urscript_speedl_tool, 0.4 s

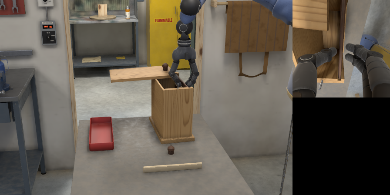R 173 546 1706, 1 100 -2, 98 -1 17, 22, tips 0 -23 176, 15 21 178, -15 21 178. Base. Camera 797, 0 34 94, 100 1 0

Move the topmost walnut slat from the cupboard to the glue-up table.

speedl(in_tool([0.000, 0.000, 0.000, 0.00, 0.00, 0.00]), a=5)
rq_move(237)
set_thumb([0.000, 0.015, 0.000])
set_index([0.000, -0.018, 0.000])
set_middle([0.000, -0.012, 0.000])
set_base([0.000, 0.000, 0.000])
